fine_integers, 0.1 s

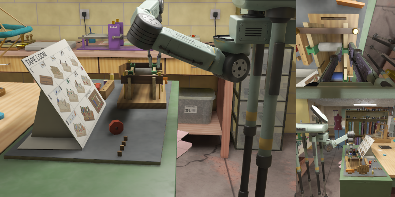R 522 -210 999, 0 0 -100, -100 -7 0, 19. Base. Camera 400 1306 1306, 9 -95 -29, -100 -10 0
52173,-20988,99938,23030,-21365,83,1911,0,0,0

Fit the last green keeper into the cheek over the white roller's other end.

52210,-20955,99738,23031,-21372,47,1030,8,-7,-2
